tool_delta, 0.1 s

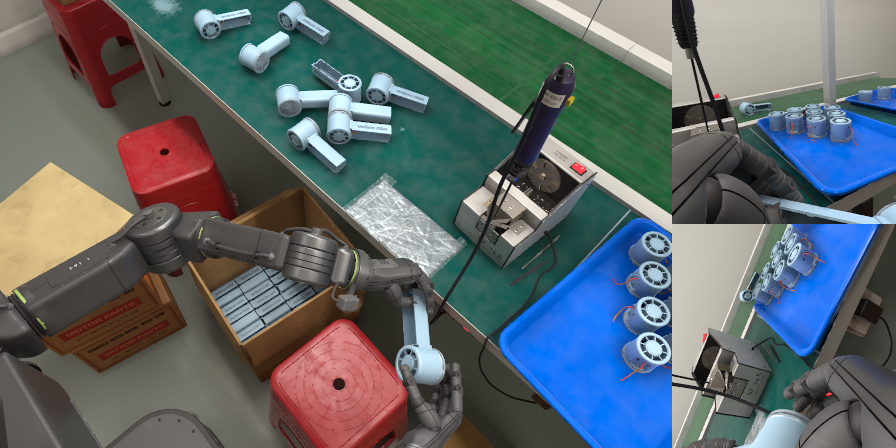R 141 746 207, -14 -8 99, 85 49 16, 80, tips 14 -7 104, 17 87 105, 3 84 106, -11 83 102, -24 81 89. L 134 747 304, 48 77 -43, -82 22 -53, 0, tips 10 -47 95, 20 -49 106, 5 -50 107, -8 -36 47, -18 -35 43. Camera 870, 0 85 52, 100 0 0

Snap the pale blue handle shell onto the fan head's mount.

R500500500500500500498t499502500i500502500m500499499r500501500l500502499 L500500500500500500500t510475479i494529483m498528479r500501501l501501501
